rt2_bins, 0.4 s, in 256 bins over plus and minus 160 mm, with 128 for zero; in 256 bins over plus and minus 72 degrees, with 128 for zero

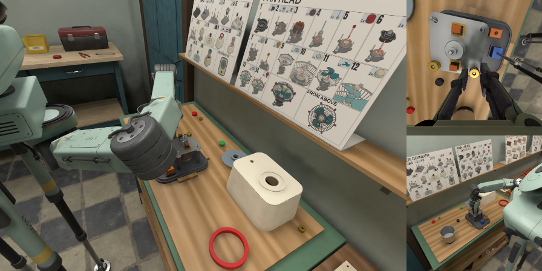R 572 47 137, -1 0 -100, -98 -18 1, 25. Base. Camera 365 -591 615, 40 71 -58, 88 -47 3

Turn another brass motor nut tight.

0 128 129 128 129 127 214 202 128 128 128
